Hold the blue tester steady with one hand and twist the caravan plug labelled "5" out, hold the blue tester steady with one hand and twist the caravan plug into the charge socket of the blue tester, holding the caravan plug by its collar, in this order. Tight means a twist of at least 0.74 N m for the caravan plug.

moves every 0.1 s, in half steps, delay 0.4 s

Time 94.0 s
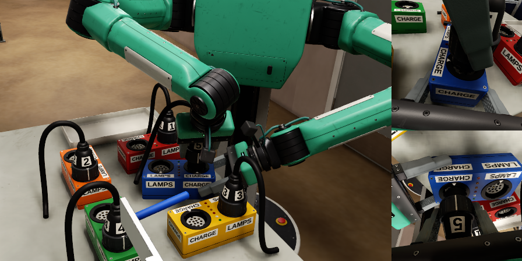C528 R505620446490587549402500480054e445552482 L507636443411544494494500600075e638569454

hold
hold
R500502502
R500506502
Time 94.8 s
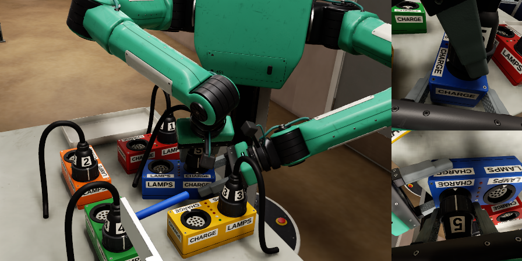C528 R505623446490586549402500480054e445553482 L507636442410544494493500600075e638569454

R502504502498530502500
R502504502498542502500
R502504500500552502500
R504504500500556502500e471500515
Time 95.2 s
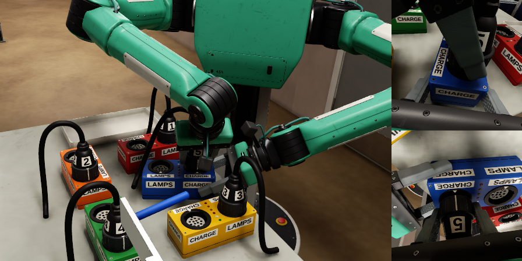C528 R505624446493586550401501486054e444554482 L507636442410544494493500600075e638569454

R504504500500558502500
R504504500500558502500
R502504500500558502500
R502502500500556500500
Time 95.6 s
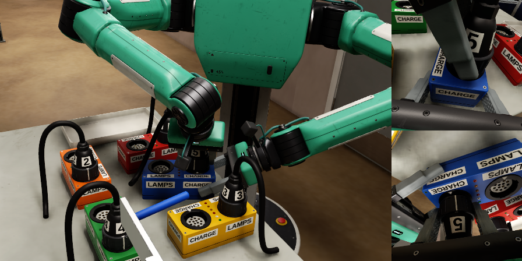C528 R505624446511586549402501521054e438555485 L507636442411544494493500600075e638569454

R502502498500556500500e466494523
R502502498500558502500
R502502498500556502500
R502502498500554500500
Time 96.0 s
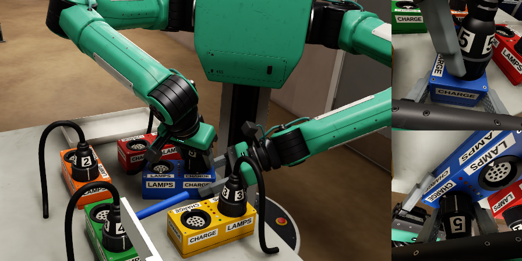C528 R506625446528587542416501554054e431555489 L507636442411544494494500600075e638569454

R500502498500550500500
R500502498500546500500
R500500498500540500500
R500500498500536500500e491482513
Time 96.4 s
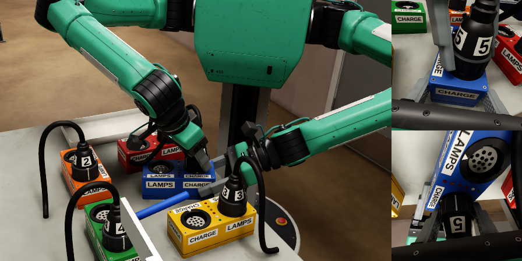C528 R506625445543587525448501586054e421553496 L507636442410544494494500600075e639569454

R500500498500526500500
R500500498500518500500
R500500498500514500500 L500498502
R500500498500514500500
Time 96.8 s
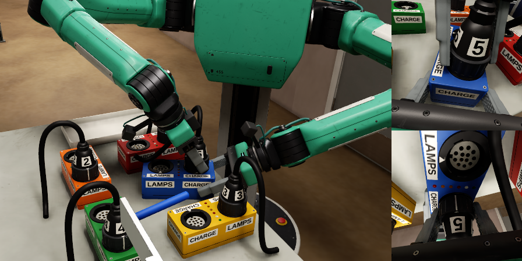C528 R506626445548587513472501596054e417550500 L507636442410544496495500600075e639570455

R500500498500514500500
R500498498500514500500
R500498498500512500500
R500498498500512500500
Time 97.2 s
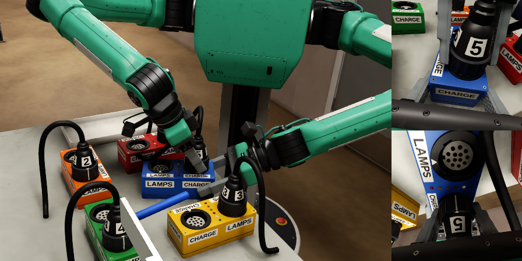C528 R506626445549587510479501598054e417549501 L507636442410544496495500600075e639571455

hold
R500498498500510500500
R500498498500512500500
R500498498500514500500
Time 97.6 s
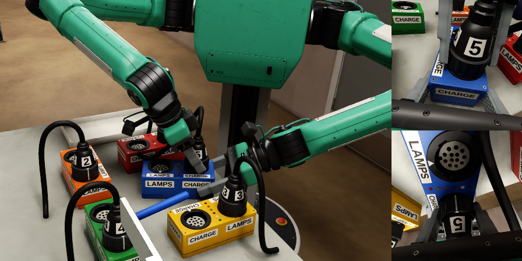C528 R506626445549587508483501599054e416548502 L507636443410544496496500600075e639571455

hold
R500498498500512500500
R500498498500512500500
R502498498500514500500
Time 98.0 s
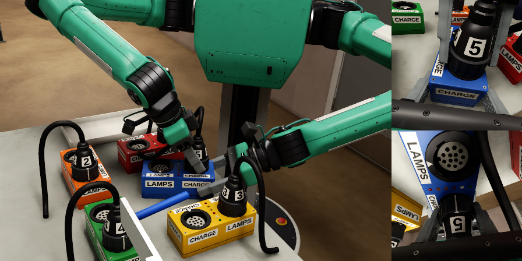C528 R506626445549587507486500599054e416548502 L507636443410544497496500600075e639571455

hold
R502498498500512500500
hold
hold
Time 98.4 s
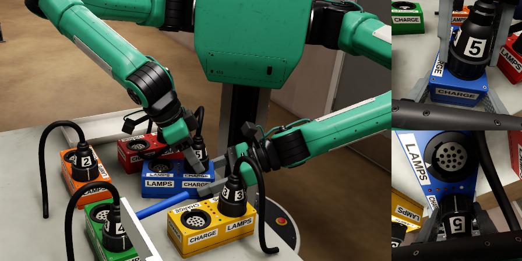C528 R506626445549587506488500599054e416547503 L507636443410544497497500600075e639571455

L500498502500500500500
hold
hold
hold
R500498500498502500518 L500498504500496500511
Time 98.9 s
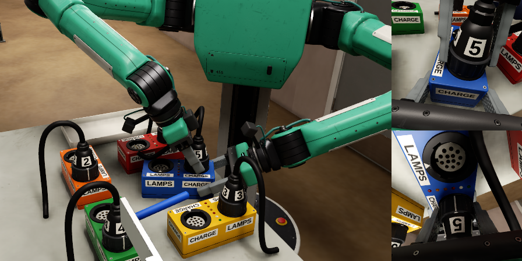C528 R506626445549587505489500599054e416547503 L507636443410544497497500600075e639572455

R500498500498498500522 L500498504500496500515
R500500502500498500500
R500498502
R496490502 L506494501
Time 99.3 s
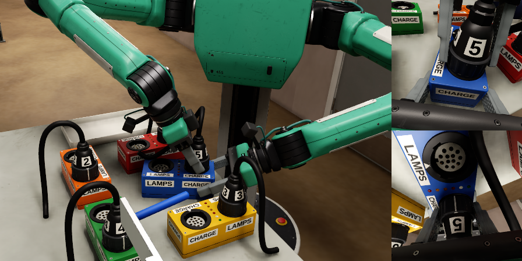C528 R506626444549587504491500600056e416547503 L507636442410544499498500600075e640572455

R492480503500500502500 L512486501
R488466501 L522476502
R484450500 L528468503
R478434500 L534456503
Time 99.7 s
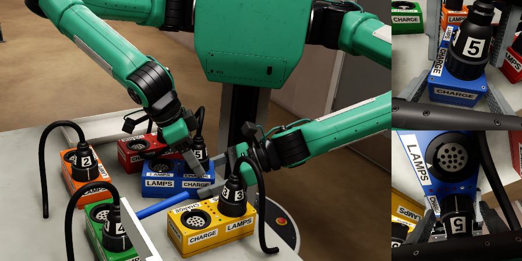C528 R506625444549587505489500599076e416547503 L507636443410544497497500600090e640571455

R478426500e490472521 L534446503
R482424500e496468518 L530438503
R486424501 L524436504
R488424501 L520432502
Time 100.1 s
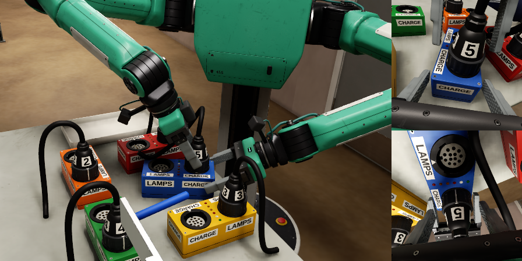C528 R504619444549587505489500599076e414544505 L511632443410544497497500600090e644568456

R490426501 L516432502
R494442503 L510448501
R496460502 L506464503
R500480500 L504482502
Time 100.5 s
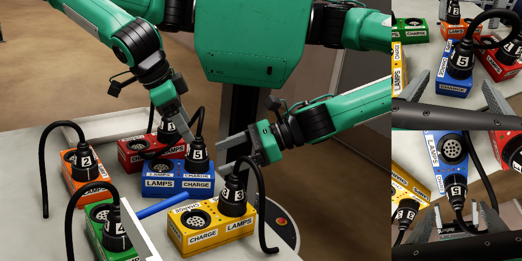C528 R499601444549587505489500599076e412536511 L518618443410544497497500600090e652555462

hold
hold
hold
R500498504
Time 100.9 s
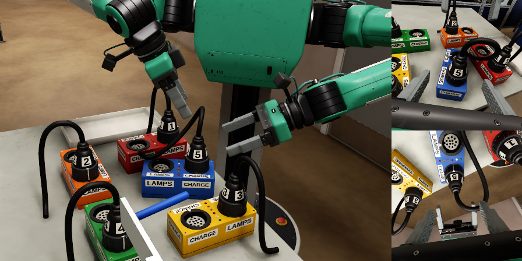C528 R498590444549587505489500599076e412534512 L521608443410544497497500600090e655549464

hold
hold
L500498502
hold
hold
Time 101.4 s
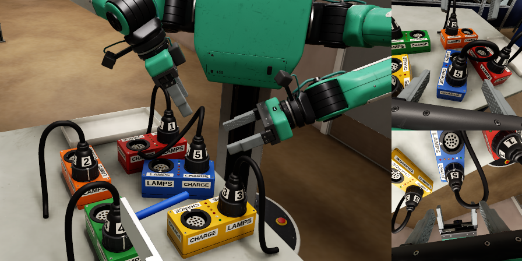C528 R498590443549587505489500599076e412534512 L521608443410544497497500600090e655550464

hold
hold
hold
hold
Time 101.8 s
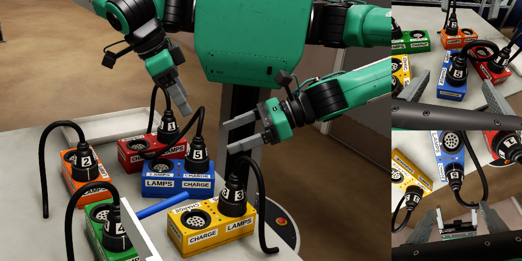C528 R498590443549587505489500599076e412534512 L521608443410544497497500600090e655550464

hold
hold
hold
hold
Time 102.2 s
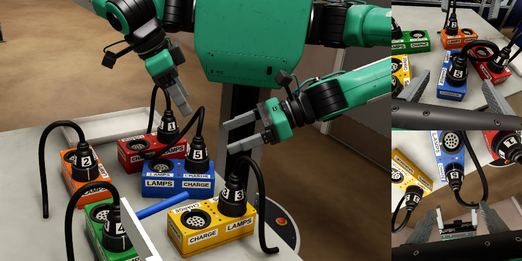C528 R498590444549587505489500599076e412534512 L521607443410544497497500600090e655550464

done
